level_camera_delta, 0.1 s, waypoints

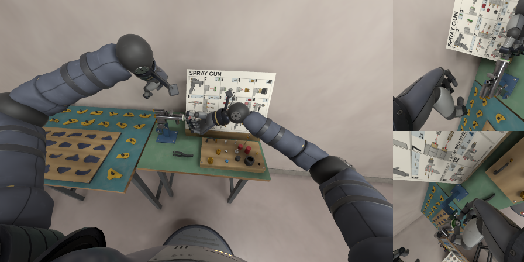R -52 376 414, -99 -7 11, -4 96 27, 8, tips 17 29 107, 18 60 108, 7 44 74, -10 40 66, -22 39 59. L -165 272 443, -47 85 23, -44 0 -90, 18, tips 17 -24 106, 17 -70 107, 6 -43 75, -10 -40 66, -22 -39 60. Base. Camera 1394, 0 74 67, 100 0 0

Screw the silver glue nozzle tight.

R500502501464498504499t500499499i501496499m500500499r500500500l500500500 L499500500500499499499t500500500i500500500m500500500r500500500l500500500 B500500500
